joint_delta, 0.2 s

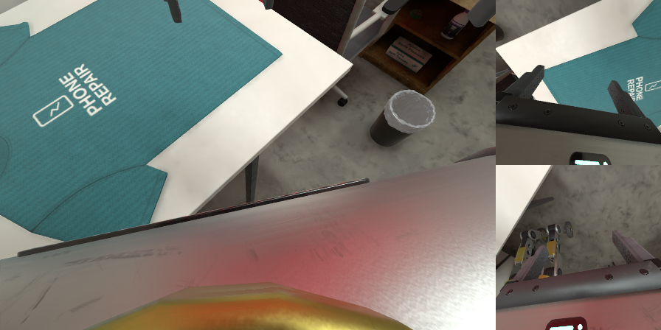R joints 26 106 -7 126 -67 97 -147, 283 -370 1076, 0 0 -100, 0 -100 0, 110. L joints 102 7 -87 88 102 -95 82, 401 -44 1044, 0 0 -100, 0 100 0, 110. Torso joints 407. Base. Head -12 69. Camera 95 -12 1254, 35 -8 -93, -21 -98 0

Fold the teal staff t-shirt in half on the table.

R501500500501500500501500 L500501500501500500500500 B500500560 E501500
